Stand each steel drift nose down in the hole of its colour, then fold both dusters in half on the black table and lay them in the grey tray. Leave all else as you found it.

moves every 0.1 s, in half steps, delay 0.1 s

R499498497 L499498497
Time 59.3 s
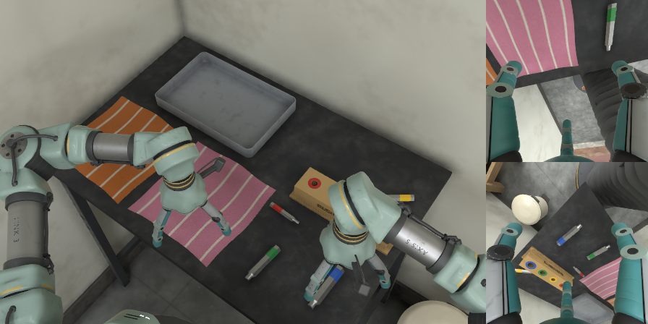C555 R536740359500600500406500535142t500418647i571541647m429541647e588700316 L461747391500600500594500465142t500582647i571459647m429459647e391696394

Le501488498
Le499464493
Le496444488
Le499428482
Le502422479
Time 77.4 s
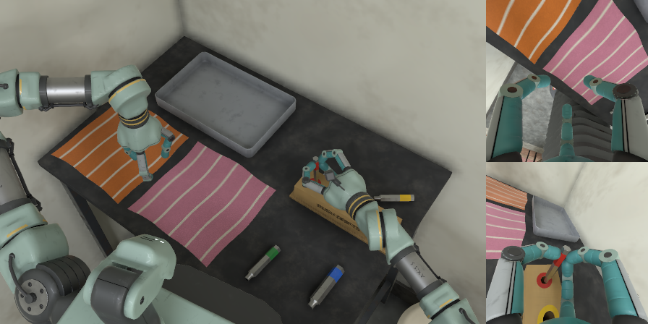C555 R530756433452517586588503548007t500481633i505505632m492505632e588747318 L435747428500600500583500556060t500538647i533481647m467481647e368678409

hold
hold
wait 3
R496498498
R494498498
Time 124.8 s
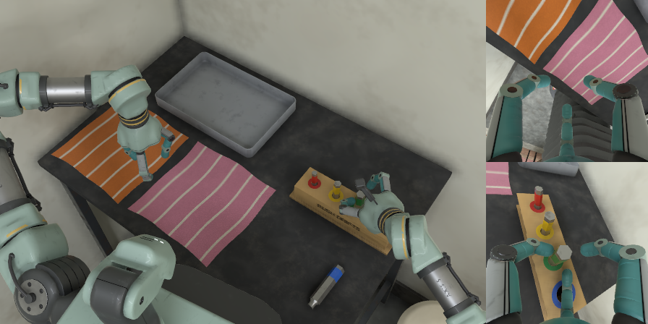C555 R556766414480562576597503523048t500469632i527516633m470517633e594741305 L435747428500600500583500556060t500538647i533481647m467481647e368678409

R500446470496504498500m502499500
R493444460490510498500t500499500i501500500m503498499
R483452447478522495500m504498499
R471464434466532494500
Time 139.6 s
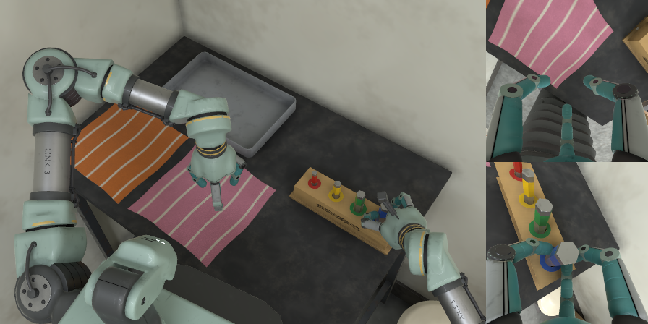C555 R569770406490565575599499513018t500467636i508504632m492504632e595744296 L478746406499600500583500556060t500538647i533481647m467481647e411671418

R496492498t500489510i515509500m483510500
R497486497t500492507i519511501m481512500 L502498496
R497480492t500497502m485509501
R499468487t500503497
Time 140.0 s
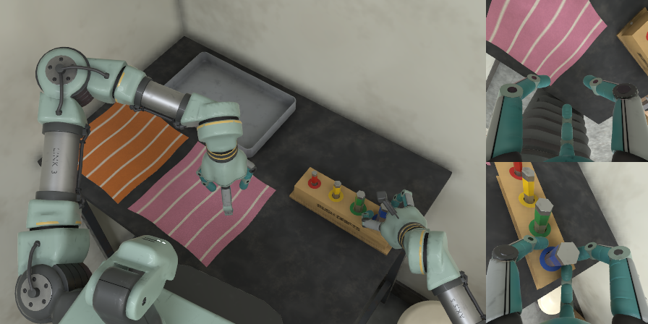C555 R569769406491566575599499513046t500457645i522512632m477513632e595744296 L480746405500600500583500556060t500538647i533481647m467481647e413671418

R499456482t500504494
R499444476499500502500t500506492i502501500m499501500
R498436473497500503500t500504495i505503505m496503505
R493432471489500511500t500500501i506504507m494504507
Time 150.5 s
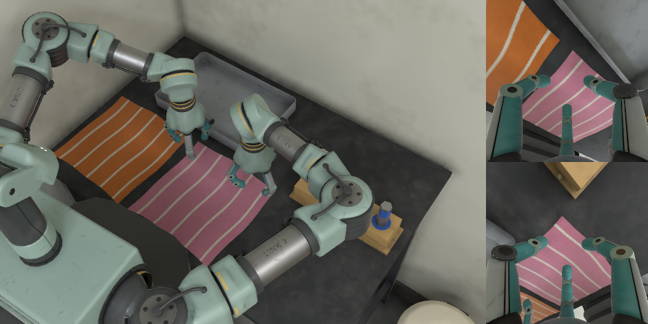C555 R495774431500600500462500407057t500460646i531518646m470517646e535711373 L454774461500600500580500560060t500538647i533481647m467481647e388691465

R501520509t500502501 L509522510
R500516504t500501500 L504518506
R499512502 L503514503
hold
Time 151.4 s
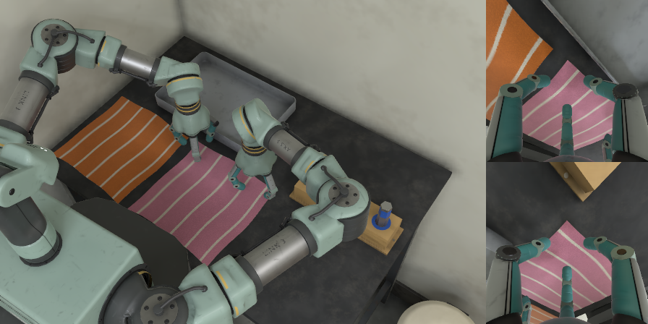C555 R495778432500600500462500407059t500462646i532519646m468519646e534713374 L455778463500600500580500560060t500538647i533481647m467481647e389694465

R501520498 L502520496
R503526497 L504528495502498501500
R503530497 L502530494
R503530497 L504528495
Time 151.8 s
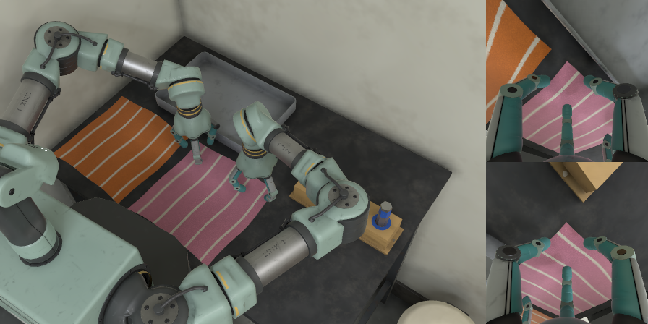C555 R495782432500600500461500408059t500462646i532519646m468519646e534716374 L456782462500600500579500561060t500538647i533481647m467481647e391697465

R501524498 L502522496500500500500
R499516497 L499516497
hold
L498502499
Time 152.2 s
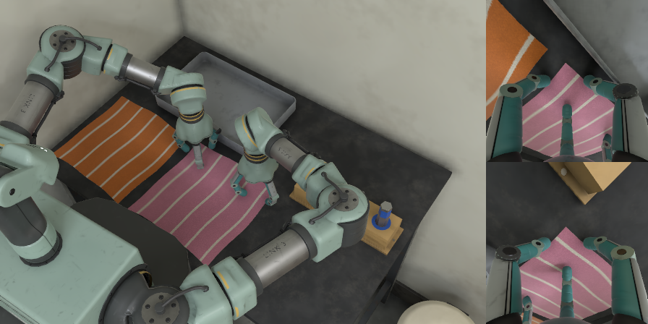C555 R496785432500600500461500408059t500462646i532519646m468519646e534718374 L456785462500600500579500561060t500538647i533481647m467481646e391699465

hold
hold
Rt500504500i497498500m503499501 Lt500495500i496502500m503501500
Ri496497500m503498500 Lm504502500
Rt500505500m504498500 Lt500495500i496503500
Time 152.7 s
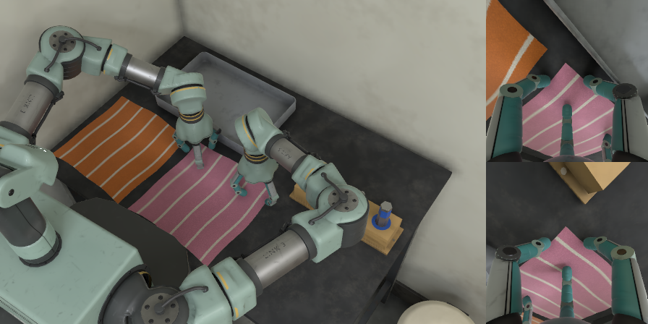C555 R496785432500600500461500408056t500464646i531518646m468518646e534718374 L456785462500600500579500561057t500535647i531482647m467481646e392699465

Rt500504500i496498500m504498500 Lt500494500i496503500
Rt500504500i496498500 Li496502500m504502500
Rt500504500i496498500 L497502501t500494500i496502500
R500502500t500504500i496498500m504498500 Lt500494500i496502500m500500501
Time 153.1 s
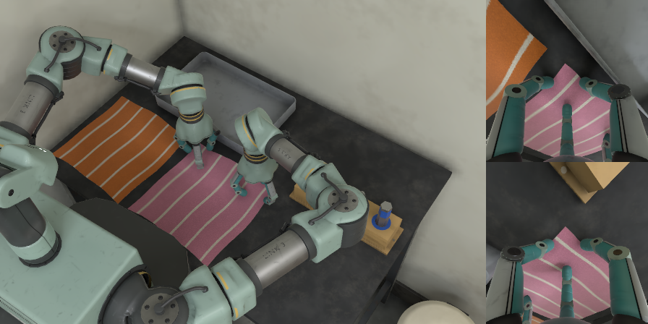C555 R495785432499600500461500408048t500470646i526515646m469518647e534718374 L457785462500600500579500561048t500529647i526485647m468482646e392699465

Rt500504500i496498500 Lt500494500i496502500
Rt500504500i496498500m501500500 Lt500494500i496502500
R501504498t500504500i496497500 Lt500494500i496503500
Rt500505500i496497500 Lt500494500i496503500
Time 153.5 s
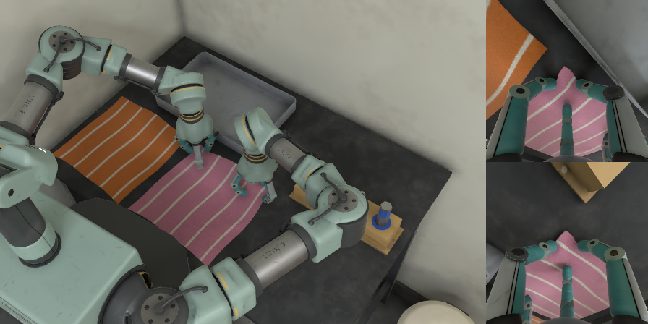C555 R495785432499600500461500408042t500474646i522513647m469518647e534718374 L457785462500600500579500561041t500522647i522487647m467481647e391699465

R501502498t500505500i496497500m500499500 Lt500494499i496503500
Rt500505500i496497500 Lt500493499i495502500
Rt500505500i495497500 Lt500493499i495502500
Rt500505500 Lt500495500i495503500
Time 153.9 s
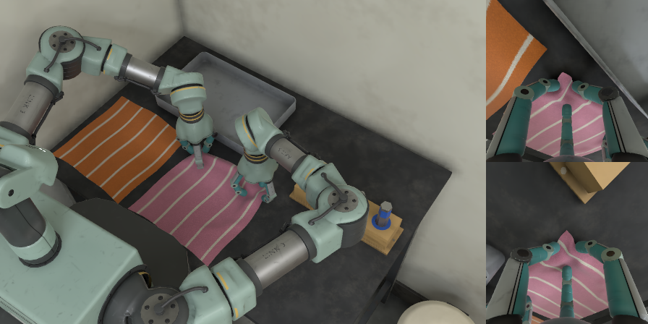C555 R496785432500600500461500408037t500480647i520512647m468518647e534718374 L457785462500600500579500561031t500514647i517490647m468481647e391699465

Rt500505500i495496499 L498502499t500495500i495503500
Rt500505500i494496499 Lt500495500i495503500
Rt500506500 Lt500494500i495503500m500501500
Rt500506499i495497499 L496502498t500499499i495503499
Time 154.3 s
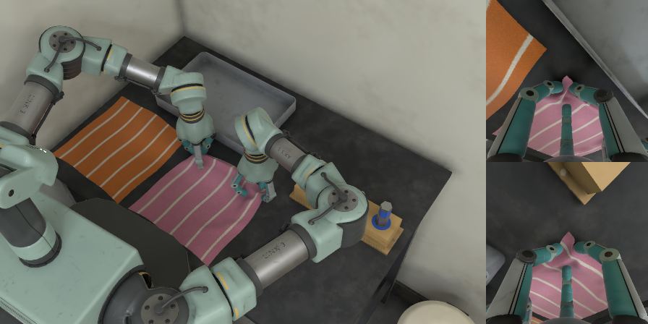C555 R496785432500600500461500408030t500485647i515509647m469519646e534718374 L457785462500600500579500561025t500511648i511493647m468480647e392699465

R497502497t500501499i496497500m500499500 Li495503500
Ri496497500 Li495503500
Ri496497500 Li495503500
Ri495497500 Li494504499
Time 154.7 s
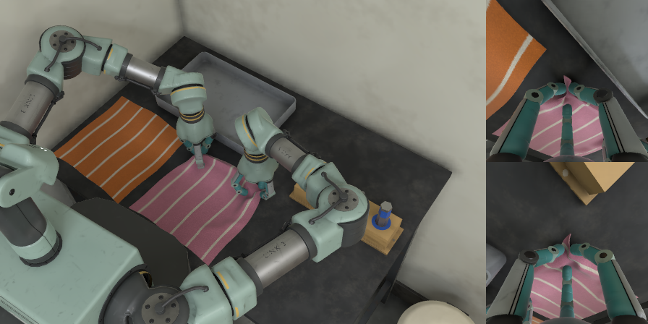C555 R496785432500600500461500408026t500486647i512506647m469517646e534718374 L457785462500600500579500561022t500512647i507496648m467482647e392699465

Li494504499
Rt500505498i492496496m507497499 Li493504499
Rt500511495i486493491m515492496 Lt500493497i491505494m509504498
Rt500515492i481490486m520489492 Lt500487494i484509488m516509495
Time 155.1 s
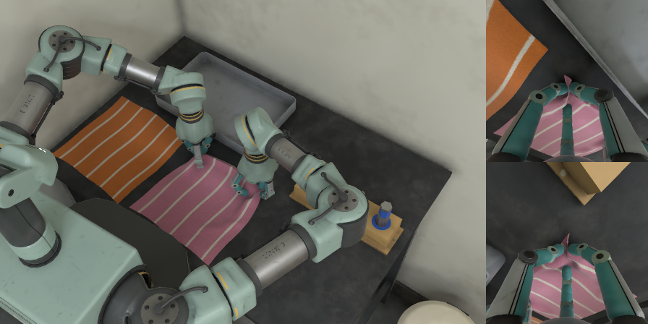C555 R496785432500600500461500408016t500490645i506504645m473516646e534718374 L456784462500600500579500561020t500512647i505497649m469483647e391698465

Ri484491488m517490493 L499502497t500482491i478512483m521511492
R499500497t500512494m509494496
Ri485489490m505497499 Li479515485
R497502497 L497500497t500485492i479516484m506503498
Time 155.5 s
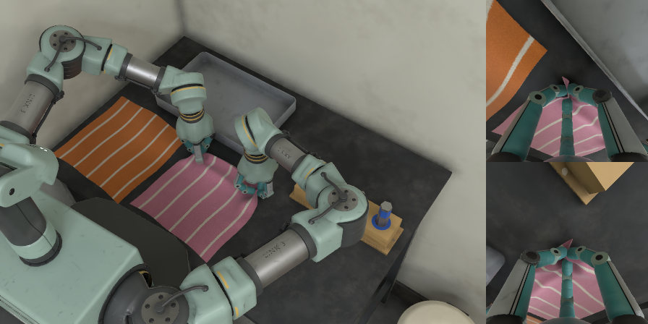C555 R496785432500600500461500408004t500493644i504505644m486507641e534718374 L457785462500600500579500561006t500509646i503494647m484491641e392699465

Rt500511495
Rt500512494i484488489m504498498 L497502497t500484492
Rm505498498 Li479516484
Rt500513494
Rm505497498 L497504497t500484491
Rt500513493i483488488 Lm507503497
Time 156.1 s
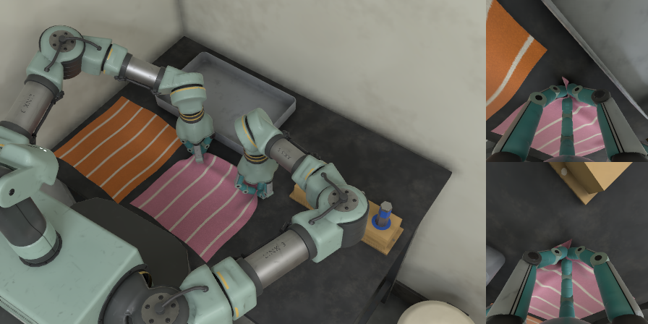C555 R496785432500600501461501408004t500493645i504505645m486508642e534718374 L457785462500600501579500561006t500508646i503494648m484491642e392699465

Rt500513493i483487488m506497497
hold
Ri482487488
hold
Rt500514493
hold
Rt500514492i482486487m507496497 L497502497
R497502497t500514492
R497500497i481486487 L497498497
R497490497t500515492 L495488496
R496476498497498501500 L495476496
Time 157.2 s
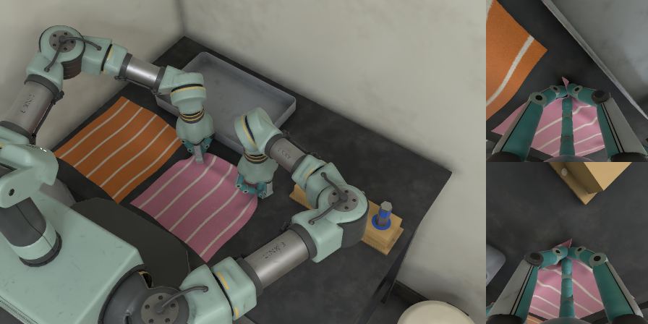C555 R496785432500600500461500408003t500493646i504505646m487507642e534718374 L457785462500600500579500561006t500508646i502493648m484491642e392699465

R498454499i481486486m507496496 L496454498
R499430502t500516491 L498432499t500484491i480518484
R501406503i481485485m507497496 L501408503
R505388504i481484486m507497497 L505388504
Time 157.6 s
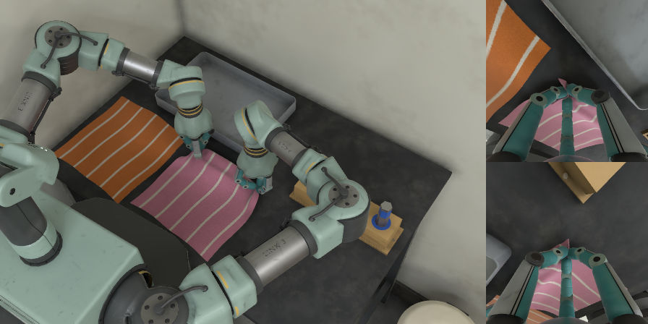C555 R496776432500600499462499407002t500494646i503507647m488506641e534712374 L456776462500600500579500561006t500508646i501493647m484491642e390693465

R510370508 L508370508
R512358512500498500500 L511360509497498501500
R515350515t500516491 L513350510m508503497
R515350515i480484485 L514350512
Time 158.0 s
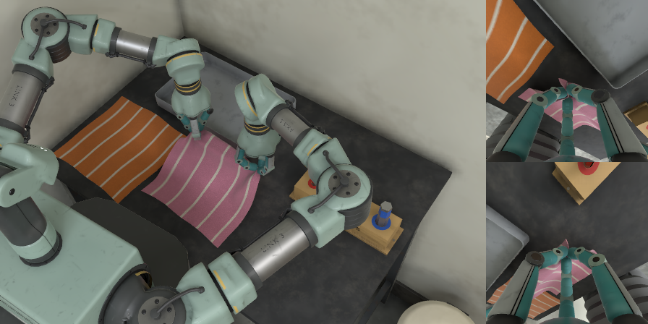C555 R498756434500600500462499407002t500493647i503506647m488506642e533698374 L458756464500600500579500561006t500508646i500493647m484492642e389681462

R515358515500498500500m507497496 L514358512500498500500
R514374514t500517491 L513374510t500483491
R511402511500498500500 L510402506
R508430508t500517490 L507428505i480518483m508504496
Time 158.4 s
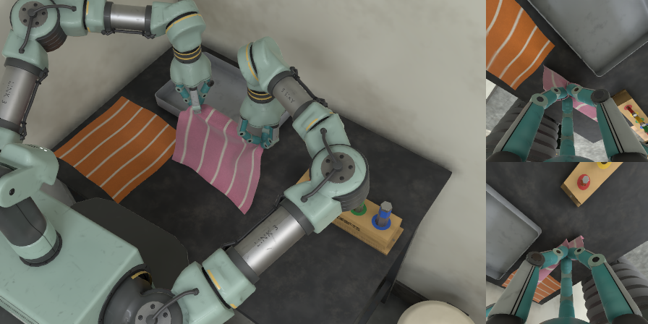C555 R500736437500600500463499407002t500494647i503507647m488506642e530685373 L460736466500600499578500562006t500507647i500493648m484491643e391671457

R503458503t500517490m508497496 L504458502
R502478501i479483484
hold
L498496499
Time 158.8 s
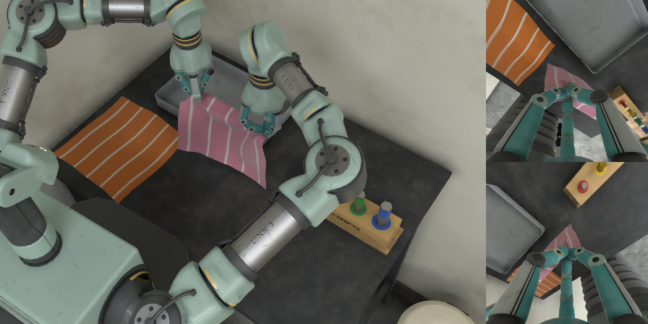C555 R501731437500600499464499407002t500494647i503507647m489506641e529681373 L461731467500600499578501562006t500507647i500492648m483492643e391668455

hold
hold
hold
hold
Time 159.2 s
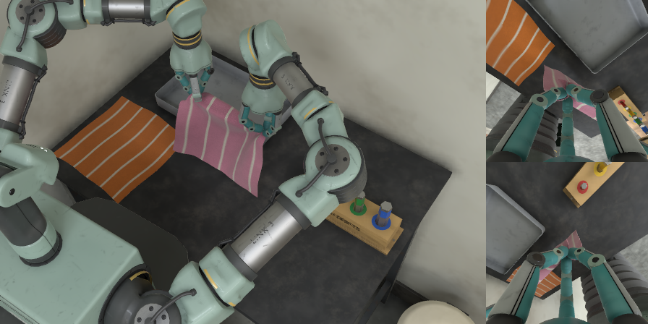C555 R501731437500600499464499407002t500494647i503507647m489505641e529681373 L461731467500600499578501562006t500507647i500492648m483492643e391668455

hold
hold
L497500497
R497504497 L497504497
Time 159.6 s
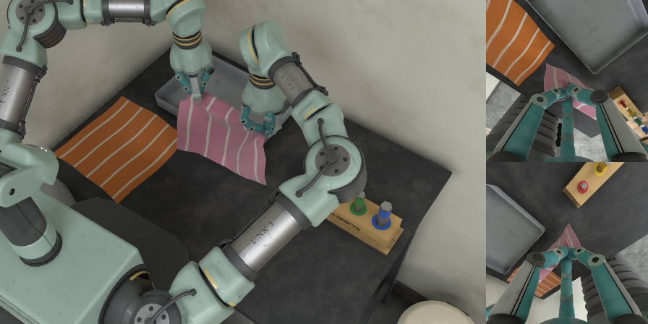C555 R501731437500600500464499407002t500494647i503507647m489505641e529681373 L461731467500600499578501562006t500507647i500492648m483492643e391668455

R496512494 L495514496
R493526491 L493528491
R489540485 L488542486
R482556475 L482556475
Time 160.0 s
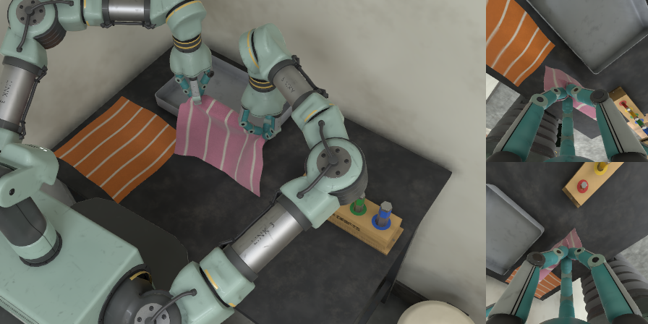C555 R500734436500600499464499407002t500494647i503507647m489505641e530684373 L460734466500600500578500562006t500507647i500492648m483492643e391670456

R473566465 L475566466
R465572455 L465572453
R458574445 L458574445
R453576437 L451574436
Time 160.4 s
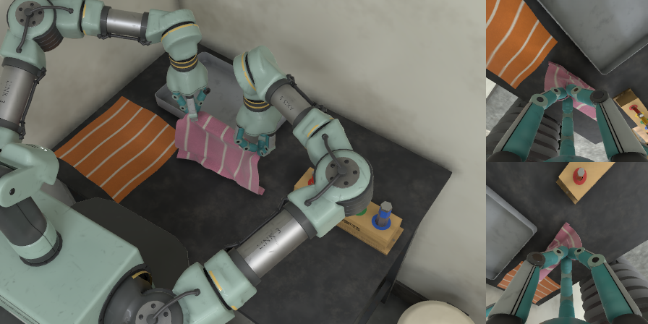C555 R496745431500600500464500407001t500494647i503507647m489505641e533691371 L456745460500600500578501562006t500507647i500492648m483492643e387675459

R449576431 L449576431
R446576427e520566489 L446576427
R446574427e513566495 L446576427
R451570432 L450570433
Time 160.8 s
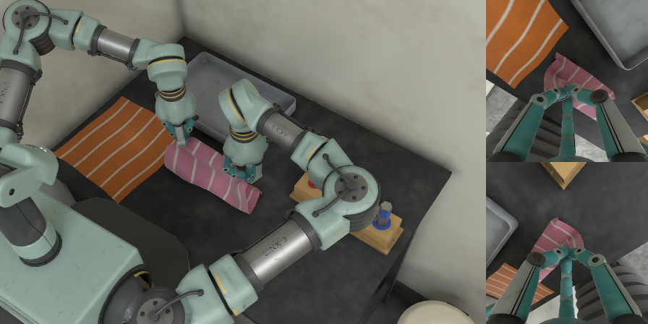C555 R487759419500600500464500407001t500494647i503507647m489505641e537700369 L447759448500600500578500562006t500507647i500492648m483492643e382680463

R456562440 L456562440500498500500
R465548453 L465546453
R475532466 L473532465
R485518479 L483518478
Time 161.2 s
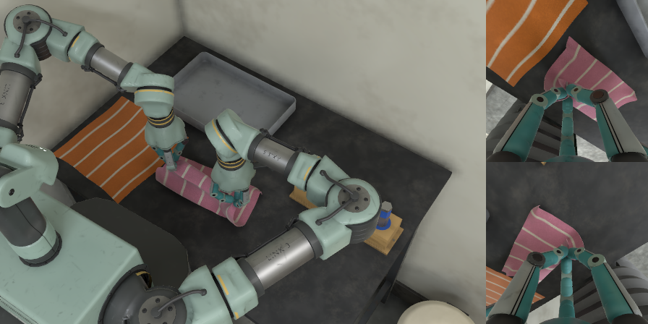C555 R482766412500600500464500407001t500494647i503507647m489505641e537707369 L443766442500600500578500563006t500507647i500492648m483492643e380685465

hold
hold
hold
hold
hold
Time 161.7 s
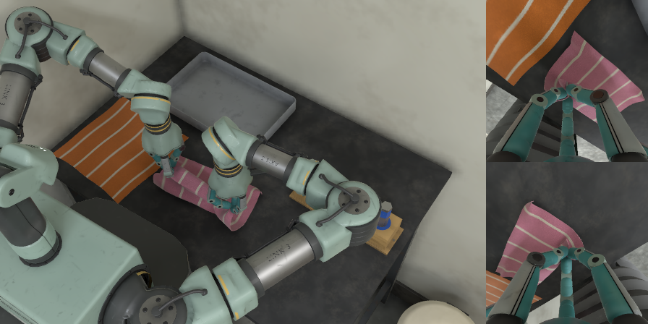C555 R482768411500600499464499407001t500494647i503507648m489505641e538708369 L442767440500600500578500563006t500507647i500492648m483492643e380686465

hold
R498500499
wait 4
R502498505 L500500504
R505502513 L502502510
R514506528 L506508522
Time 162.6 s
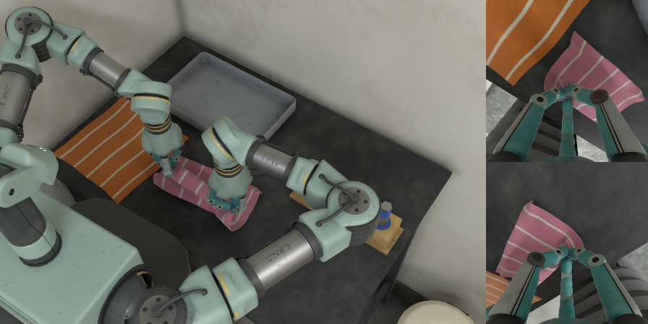C555 R482768411500600499464499407001t500494647i503507647m489505641e537709369 L442768441500600500578500563006t500507647i500492648m483492643e380686465

R519512543501500498500 L510512532
R524518556 L515518543
R528522564 L517522548
R527526565 L517528548
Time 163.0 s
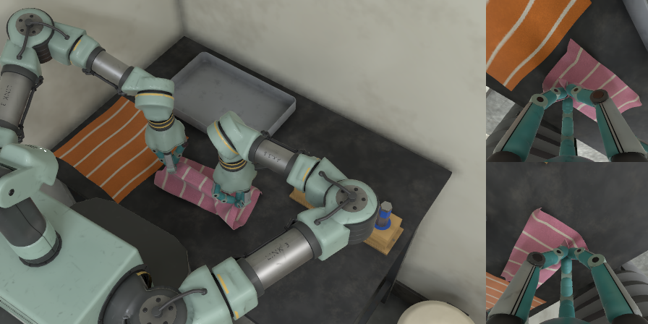C555 R485770418500600499463499407001t500494647i503507648m489505641e536709372 L443770446500600500578500563006t500507647i500492648m483492643e380688465

R527528561 L516530546e512520503
R522532550 L512532540501502498500
R516534539 L508534532
R511534526 L503536519
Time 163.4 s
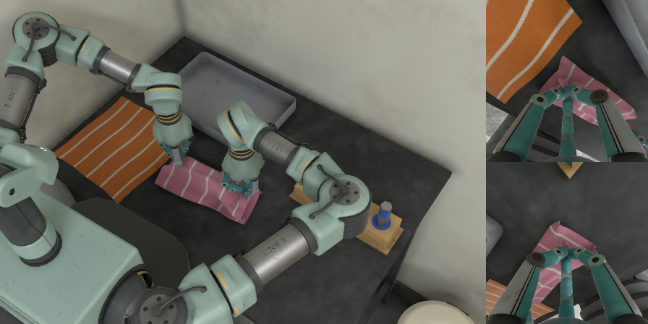C555 R489776428500600499463499407001t500494647i503507648m489505641e534712375 L446776454500600500578500562006t500507647i500492648m483492643e382691466

R503534514 L501534509
R498532506 L497530501
R496528498 L495526496
R496520494 L495520496
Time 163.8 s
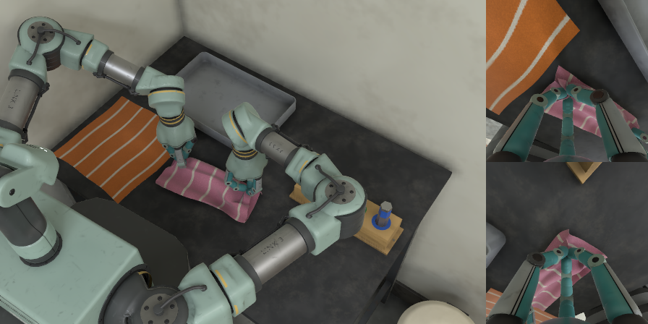C555 R490780430500600499464500407001t500494647i503507648m489505641e533715376 L446780455500600500578500562006t500507646i500492648m483492643e382695467

R498512495i480483484 L496514494i481519484
R498506495t500509494i488488490m504499499 Lt500492494i490514489m506502498
R499502497t500494498i505498497m496503503 Lt500506499i507504497m500498502
Rt500484499i516504499m491506505 Lt500516500i519497499m496496504
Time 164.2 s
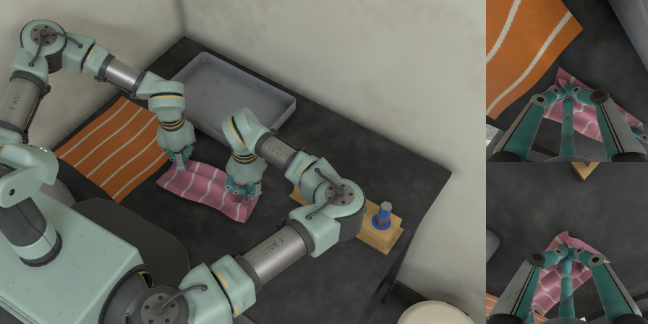C555 R489783430500600500464500407003t500492647i504507647m488505642e533716376 L446783454500600500578500562007t500509646i501493647m483492643e382696467

Rt500483500i518506500m490507505 Lt500516501i522495500
Rm493504503 Lt500512501
Ri507503501m497502501 Lt500504500i508496501
Rt500499500i502501500 Li502498500
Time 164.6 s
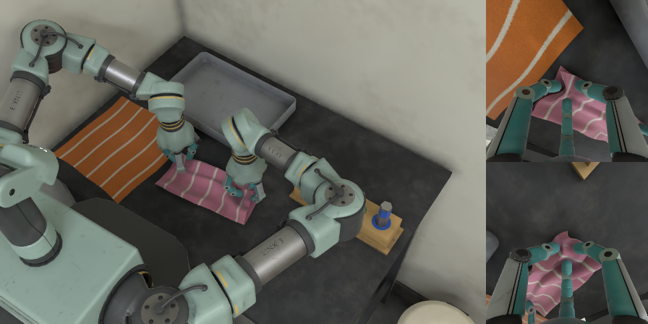C555 R489783430500600500464500407031t500476647i520512647m479512647e533717376 L446783454500600500578500562031t500524647i521489646m480489646e382696467

R499496497t500497500i503502500m497502500 L498496499t500503500i503498500m496497500
R499488497t500494500i505503500m495503500 L498490499t500506500i505497500m494496500
R499478497i505503500m495503500 L498480499
R497462497502498501500 L497464497i503498500
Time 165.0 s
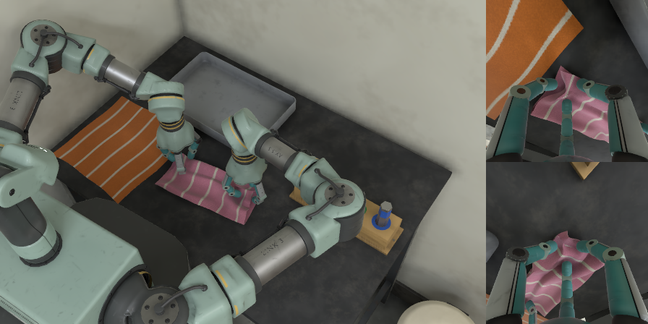C555 R489782430500600500463500407042t500470647i525514647m475514647e533716376 L446782455500600500578500562042t500529647i525486647m475485646e382695467

R494450493500492500500 L497450492500504500500
R488446486500480500500 L494446482500514500500
R482452475500464500500 L490450472500526500500
R472468464500446500500 L483466458500540500500
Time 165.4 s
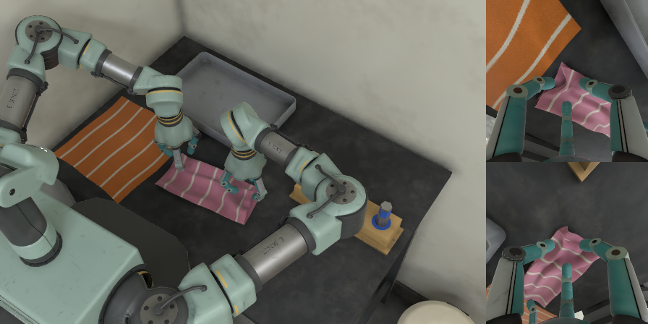C555 R488776429500600500469500405045t500469647i526515647m473515647e533711375 L445776453500600500580500560045t500530647i526485647m474485646e381691466

R465486453500430500500 L477484445502552501500
R460500446500416500500 L473498435501562503500
R457506443500410500500 L472506432500566500500
R459508444500414500500 L475510435500564500500
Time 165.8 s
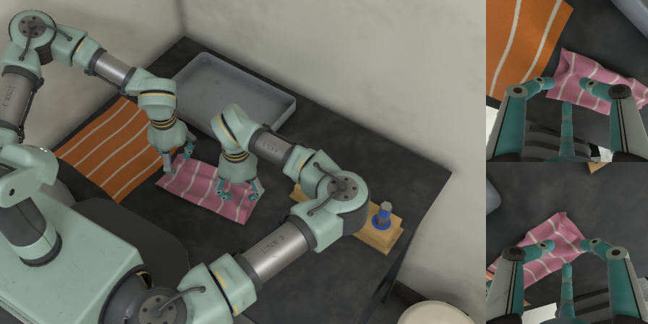C555 R483774421500600500511500401045t500469647i526515647m473515647e534708374 L442774444500600500595500531045t500530647i526485647m474485646e381688465

R461508449500422500500 L477510441500556500500
R469506461500440500500 L481508453500544500500
R477506471498456499500 L486504466500532500500
L491502479
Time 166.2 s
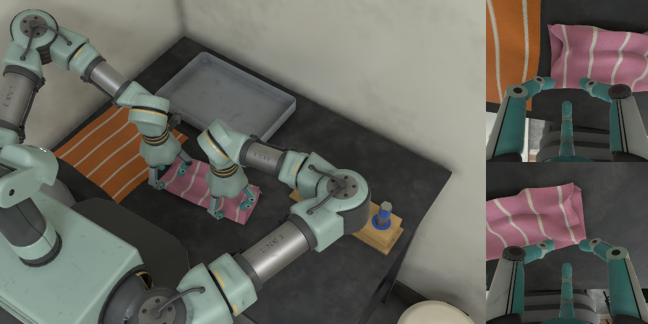C555 R477775415500600501546500411045t500469647i526515647m473515647e534706374 L439775436500600500600500505045t500530647i526485647m474485646e382688465

R493500491
R498498495499496502500
hold
R499498497
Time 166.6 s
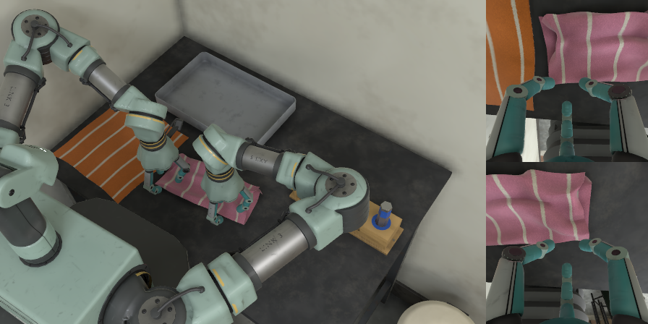C555 R477776414500600500551500414045t500469647i526515647m473515647e534706374 L438776435500600500600500501045t500530647i526485647m474485646e382688465

hold
hold
R499502502 L500502500
R502506505501498498500 L501506503
R505516509501496498500 L502516505500498500500
